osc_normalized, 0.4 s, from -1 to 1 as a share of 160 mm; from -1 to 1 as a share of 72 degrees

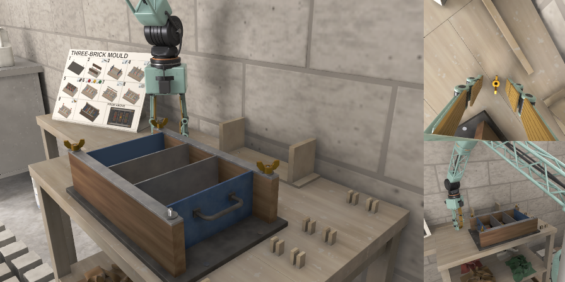R 878 252 29, 0 0 -100, 68 -74 0, 62. Base. Camera 164 -610 448, 68 65 -35, 69 -73 -2

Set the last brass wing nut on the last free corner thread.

[0.010, -0.013, -0.013, 0.003, 0.006, 0.040, 0.30, 0.000, 0.000, 0.000]
